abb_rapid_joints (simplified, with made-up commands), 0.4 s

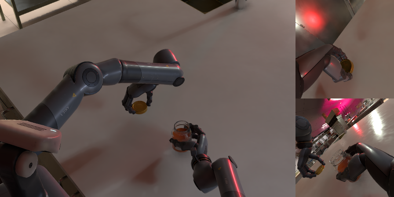R joints 71 27 -87 62 -131 -14 -64, 628 183 82, -10 97 -22, 99 10 -2, 62, tips 17 7 124, 27 85 125, 6 86 125, -16 86 121. L joints 98 42 -130 52 127 -98 163, 611 392 95, 1 0 -100, 86 -50 0, 51, tips 17 -12 124, 26 -78 125, 6 -82 125, -15 -73 121. Torso joints 724. Camera -39 -511 1153, 45 58 -68, 76 -65 -5
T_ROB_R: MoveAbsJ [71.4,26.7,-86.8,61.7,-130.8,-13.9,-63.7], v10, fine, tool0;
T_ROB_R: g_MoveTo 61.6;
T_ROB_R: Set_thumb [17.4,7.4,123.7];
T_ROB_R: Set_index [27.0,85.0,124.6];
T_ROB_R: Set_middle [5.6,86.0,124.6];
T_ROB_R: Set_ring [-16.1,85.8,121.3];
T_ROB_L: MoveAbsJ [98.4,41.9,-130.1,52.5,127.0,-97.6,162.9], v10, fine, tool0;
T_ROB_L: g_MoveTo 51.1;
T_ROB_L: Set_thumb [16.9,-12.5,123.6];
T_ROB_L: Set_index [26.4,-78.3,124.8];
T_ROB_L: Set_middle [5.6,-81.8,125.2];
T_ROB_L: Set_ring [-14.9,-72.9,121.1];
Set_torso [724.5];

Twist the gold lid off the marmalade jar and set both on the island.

T_ROB_R: MoveAbsJ [70.7,26.9,-86.0,62.3,-130.5,-13.0,-64.8], v10, fine, tool0;
T_ROB_R: g_MoveTo 46.9;
T_ROB_R: Set_thumb [20.0,38.5,118.7];
T_ROB_R: Set_index [26.0,70.8,123.6];
T_ROB_R: Set_middle [5.6,74.3,122.5];
T_ROB_R: Set_ring [-16.1,80.8,121.1];
T_ROB_L: MoveAbsJ [89.4,38.6,-128.0,44.7,124.7,-94.6,161.0], v200, fine, tool0;
T_ROB_L: g_MoveTo 36.3;
T_ROB_L: Set_thumb [19.7,-43.1,116.8];
T_ROB_L: Set_index [25.5,-61.6,121.9];
T_ROB_L: Set_middle [5.6,-68.6,122.6];
T_ROB_L: Set_ring [-15.2,-72.7,121.1];
